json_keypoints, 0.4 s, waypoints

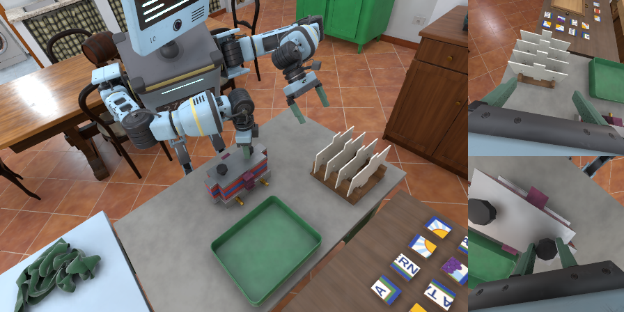R 469 117 141, 0 0 -100, -86 50 0, 40. L 504 362 232, 63 16 -76, 25 -97 1, 110. Base. Camera 1068 -92 810, -66 17 -73, 39 91 -14
{"right": {"points": [469.1, 117.4, 261.2, 494.9, 102.2, 141.1, 442.7, 132.6, 141.3]}, "left": {"points": [428.0, 342.9, 322.8, 519.9, 298.9, 232.0, 487.5, 424.8, 231.2]}, "base": [0.0, 0.0, 0.000]}

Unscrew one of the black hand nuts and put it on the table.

{"right": {"points": [471.6, 116.3, 263.9, 487.3, 84.5, 143.7, 456.2, 149.5, 144.1]}, "left": {"points": [428.0, 342.8, 322.9, 519.9, 298.8, 232.1, 487.6, 424.7, 231.3]}, "base": [-0.2, 0.1, 0.000]}
